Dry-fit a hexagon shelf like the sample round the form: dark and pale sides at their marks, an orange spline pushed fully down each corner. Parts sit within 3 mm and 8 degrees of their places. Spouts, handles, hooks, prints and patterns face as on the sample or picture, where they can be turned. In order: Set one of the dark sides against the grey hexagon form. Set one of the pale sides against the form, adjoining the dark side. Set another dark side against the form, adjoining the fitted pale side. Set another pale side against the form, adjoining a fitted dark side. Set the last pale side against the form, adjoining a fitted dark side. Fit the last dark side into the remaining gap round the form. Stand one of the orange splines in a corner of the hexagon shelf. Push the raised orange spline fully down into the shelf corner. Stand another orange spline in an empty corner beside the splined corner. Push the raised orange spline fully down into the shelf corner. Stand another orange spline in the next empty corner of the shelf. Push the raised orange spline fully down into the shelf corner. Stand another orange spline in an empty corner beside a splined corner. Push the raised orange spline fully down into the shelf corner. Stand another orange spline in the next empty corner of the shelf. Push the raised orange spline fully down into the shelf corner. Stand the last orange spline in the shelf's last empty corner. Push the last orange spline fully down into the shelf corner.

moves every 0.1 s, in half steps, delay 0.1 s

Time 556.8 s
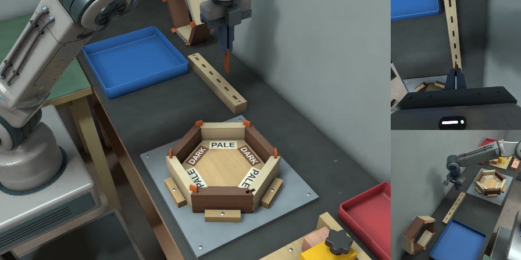C543 R511628459500600501591499541004e459556390

R507498398500548500500
R506500382500554500500
R507500376500558502500
R507500374500558502500
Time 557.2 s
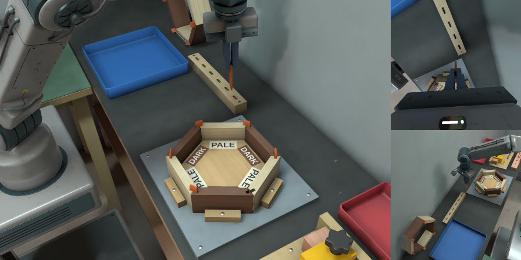C543 R512627437501600501600499507004e450551380

R509500374500560500500
R508500376498560500500
R506498376498558500500
R508500376500558500500
